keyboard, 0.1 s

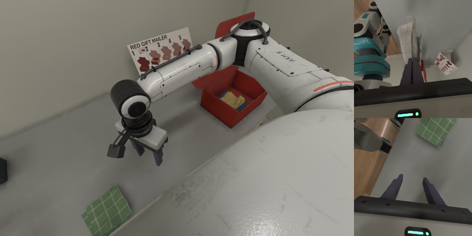R -91 449 208, 0 100 0, -88 0 47, 63. L -436 213 -37, 55 71 45, -63 0 78, 2. Base. Head -36 50. Camera 582, 0 77 64, 100 0 0

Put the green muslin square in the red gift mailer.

R> a9 f4 s9 q4 z5 L> x2
